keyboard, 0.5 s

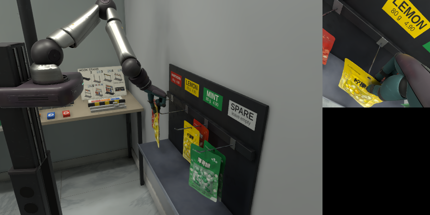R -22 394 985, 0 100 1, 94 0 35, 0, tips 18 38 126, 16 54 126, 7 44 70, -10 41 62, -21 40 57. Camera 1522, 0 36 93, 100 0 0

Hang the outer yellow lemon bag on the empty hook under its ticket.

> d13 f20 w1
